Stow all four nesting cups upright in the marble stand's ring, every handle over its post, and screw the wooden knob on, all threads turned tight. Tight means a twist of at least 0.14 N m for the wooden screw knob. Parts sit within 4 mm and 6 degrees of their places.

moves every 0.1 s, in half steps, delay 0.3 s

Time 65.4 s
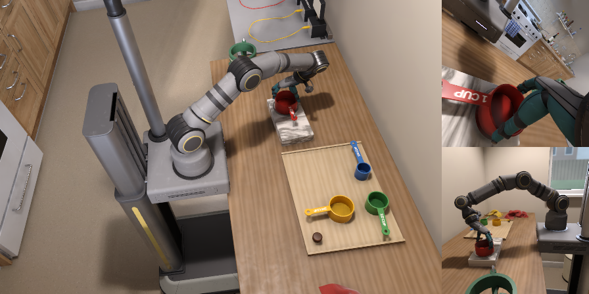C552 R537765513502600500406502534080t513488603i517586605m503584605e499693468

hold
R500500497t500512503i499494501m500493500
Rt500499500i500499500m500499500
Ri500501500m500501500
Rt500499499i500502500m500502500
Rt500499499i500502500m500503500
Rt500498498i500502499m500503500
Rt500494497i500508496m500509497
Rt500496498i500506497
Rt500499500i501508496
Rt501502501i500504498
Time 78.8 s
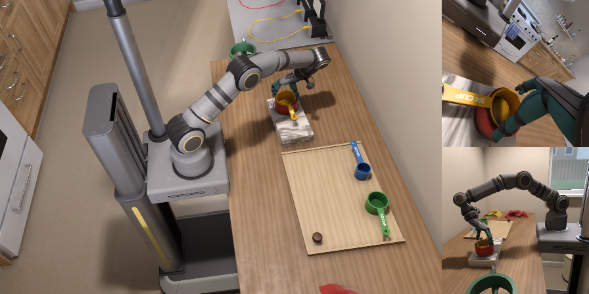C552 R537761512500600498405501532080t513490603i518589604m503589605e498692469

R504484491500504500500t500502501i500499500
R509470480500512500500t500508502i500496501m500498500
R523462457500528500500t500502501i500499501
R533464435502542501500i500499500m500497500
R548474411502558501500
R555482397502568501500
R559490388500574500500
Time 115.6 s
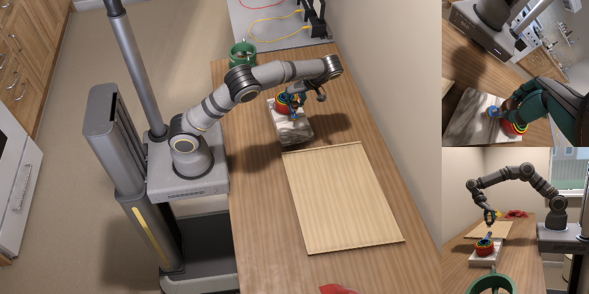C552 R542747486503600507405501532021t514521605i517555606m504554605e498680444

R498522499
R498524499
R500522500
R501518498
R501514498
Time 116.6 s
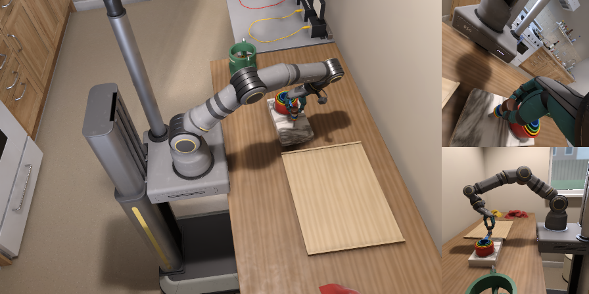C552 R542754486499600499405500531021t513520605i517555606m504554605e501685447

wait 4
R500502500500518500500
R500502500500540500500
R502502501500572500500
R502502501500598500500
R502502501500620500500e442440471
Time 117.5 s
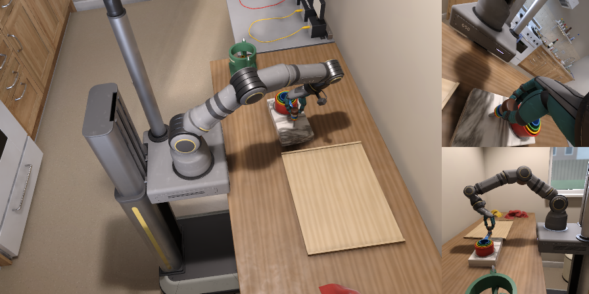C552 R542754486500600499407500536021t513520605i517554606m504554605e501685446

R503502502502632501500
R504502501502638501500
R504502501502638501500
R504502498500638500500
R504502498500636500500
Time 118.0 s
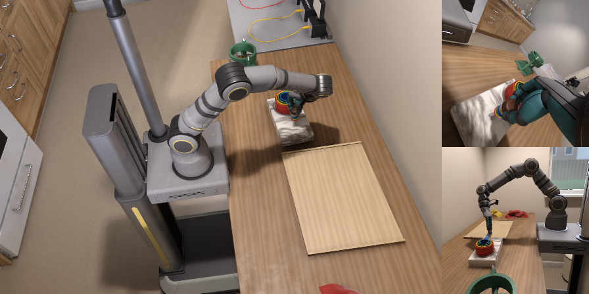C552 R542754486499600500461500592021t512520605i518554605m504553605e491674440

R502502497500626500500
R503504495500614500500
R503504495500598500500
R502504497500580500500
R502504497501562498500
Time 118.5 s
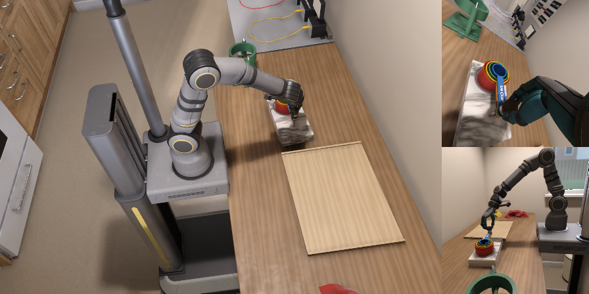C552 R542754486499600501557500582021t512520605i518554605m504554605e471663441

R502504497501550498500e478496528
R501504496500546500500
R501504498500548500500
R501504496499554502500
R501504496499564502500t505522493
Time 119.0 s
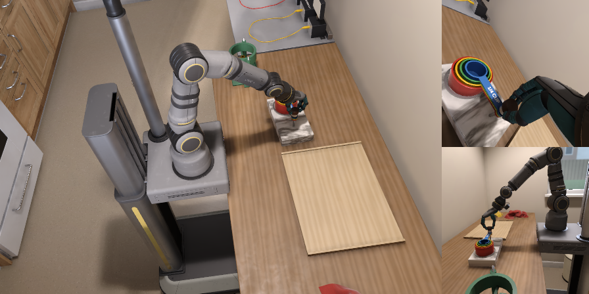C552 R543754486500600501591500541021t512520605i518554605m504554605e463661446

R502504494498574499500
R502504494498586499500
R502504494498604499500
R501502496497622500500
R501504496497634500500
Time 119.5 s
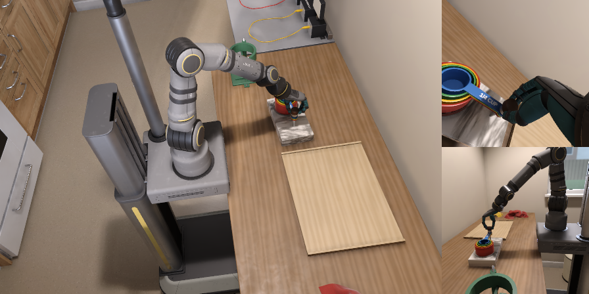C552 R543754486500600502600500496021t513521605i518555606m504554605e459661454

R500504497497638500500
R498504496497638500500
R497504498499636502500
R497504498499628502500
R498504499499616502500t501523493m500496499
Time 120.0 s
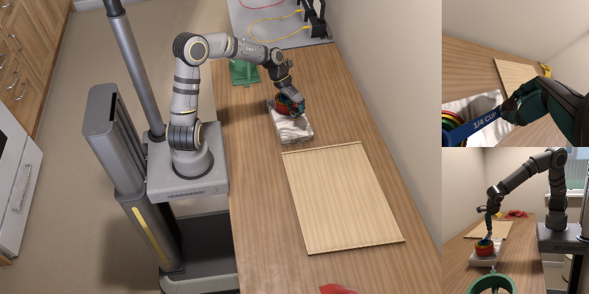C552 R542754485502600501555500416021t514520605i517554605m504553605e461669473

R498504499499590502500
R498504499499564502500
R498504499500536503500
hold
hold
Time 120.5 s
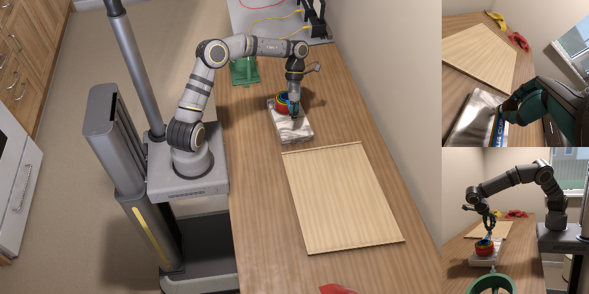C552 R542754485502600499472500404021t512520605i517554605m503553605e475684485

hold
R500504497500496500500t502517496i500489497
R500504497500490500500t501506499i500496499m500499500
R498504499500478500500t500499500i500501500m500501500
R498504499499464502500t500499500i499501500m500502500
R500502500499438502500t499499500i500502500m500502500
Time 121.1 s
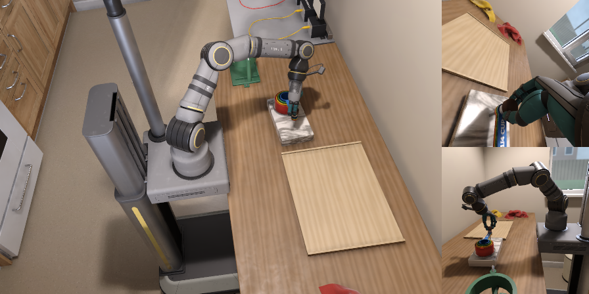C552 R542754485501600499463500407021t512520605i518554606m503553605e477686485

R501500498500412500500t499498500i500502500m500503500
R501498498500386500500t499496499i500506499m500506500
R500496497500370500500t500495499i500509499m500509500
R501496498500360500500t500497500i500507500m500507500
R501498498500356500500i500503500
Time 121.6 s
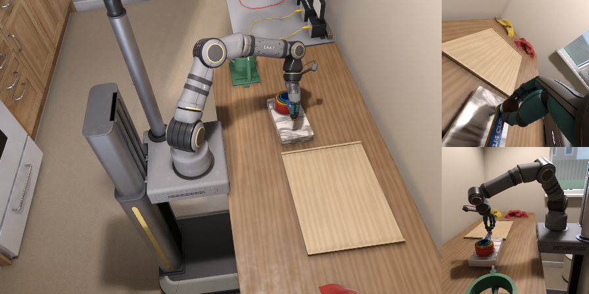C552 R542755485501600500496500400027t513517605i518557606m503556605e471681484

R500500500500356500500t500501500
R499500502500360500500
R499498502500384500500
R500498500498410499500
R501498498500430500500
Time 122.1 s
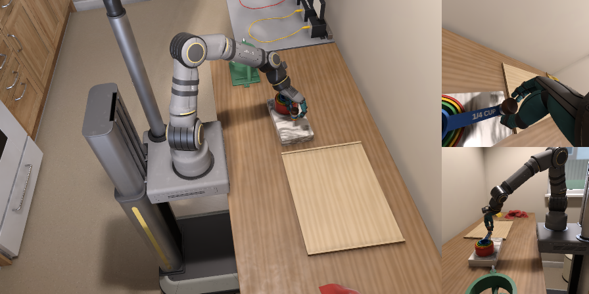C552 R542755485500600500584500446039t512513605i518565605m503565605e459666467

R501498498500436500500
R502498497503440500500
R502498497501446498500
R502498497501450498500
R501498498498452499500
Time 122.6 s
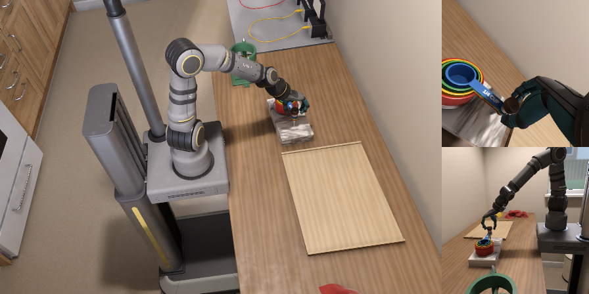C552 R542755486499600500599501514038t512514604i518565605m503565605e460661452

R503496500500452500500
R503498500500452500500
R503498500502442501500e528506478
R502498501500416500500
R503498500503388500500
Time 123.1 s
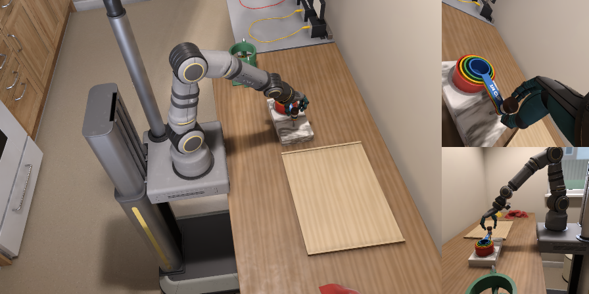C552 R542755485500600499586500551038t512514604i518565605m503565605e463661446

R503498500503368500500
R504498498503360500500
R501500496500358500500
R501502496500356500500
R501502496499356502500
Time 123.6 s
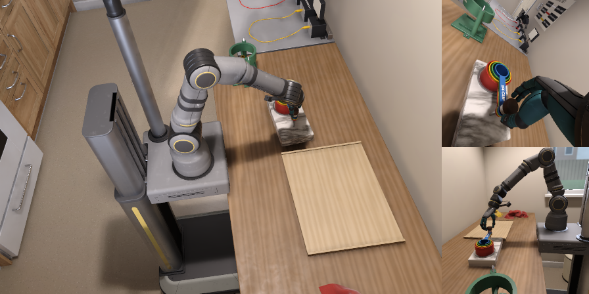C552 R542754486500600500535500594038t512514604i518565605m503565605e473664442

R501502496499358502500
R501502496497368500500
R501502496497382500500
R500502497497410500500
R500502497497438500500
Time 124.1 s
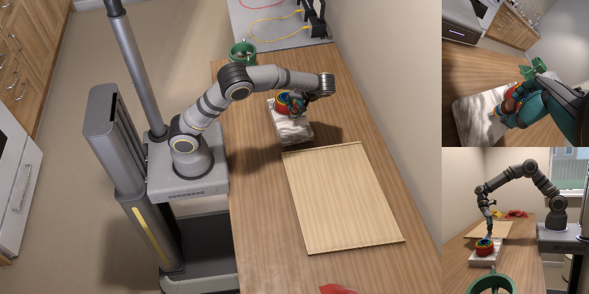C552 R542754486500600502426499567038t512514604i518565605m503565605e497680444

R500502497496466499500
hold
R500500497498496499500
hold
hold
